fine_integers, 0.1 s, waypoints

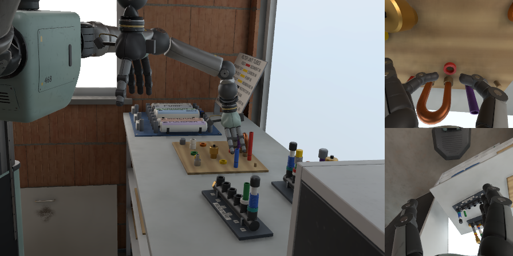R 361 -66 360, 0 0 -100, 0 100 0, 126, tips 0 -75 145, 23 74 147, 0 74 147, -23 74 147. L 552 620 33, 15 0 -99, -32 95 -5, 37, tips 0 28 129, 23 -103 129, 0 -26 131, -23 -103 129. Base. Camera 711 -1074 573, -18 95 -27, 98 20 4
36118,-6573,36046,-3,-31398,34,12610,0,-7531,14509,2303,7364,14674,0,7364,14674,-2303,7364,14674,55233,61987,3349,-4919,29534,-334,3675,0,2815,12888,2303,-10265,12908,0,-2631,13097,-2303,-10263,12921,0,0,0

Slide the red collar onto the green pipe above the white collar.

36118,-6618,36069,-3,-31408,21,12610,0,-7528,14510,2303,7360,14675,0,7360,14675,-2303,7360,14675,55399,61947,2386,-4794,29587,-352,3653,0,2797,12892,2303,-10289,12949,0,-2621,13106,-2303,-10258,12931,1,14,5
